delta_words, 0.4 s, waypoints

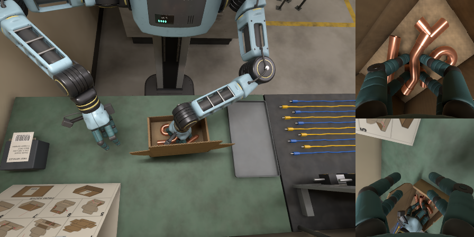R -188 598 123, 23 84 -50, -35 55 76, 46, tips 19 -31 131, 19 32 131, -19 31 131, -19 -31 131. L 49 751 169, -4 100 -7, -77 1 64, 14, tips 18 15 130, 19 -15 131, -19 -15 130, -19 15 131. Base. Camera 795, 6 95 31, 100 -6 0

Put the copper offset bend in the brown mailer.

R left 1 open 1t500500500i500500500m500500500r500500500 L right 1 down 3 tipaway 0 close 14t500492497i500516494m500515494r500484493
